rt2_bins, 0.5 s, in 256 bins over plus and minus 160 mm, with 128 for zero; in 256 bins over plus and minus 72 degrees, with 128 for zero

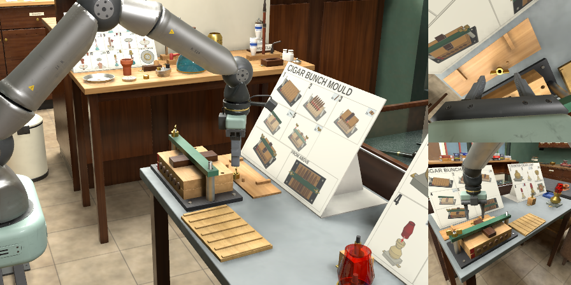R 631 -9 67, 0 0 -100, -48 -88 -1, 62. Camera 42 -1221 612, 37 86 -35, 92 -40 0

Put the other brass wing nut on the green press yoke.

0 128 128 100 127 129 127 111
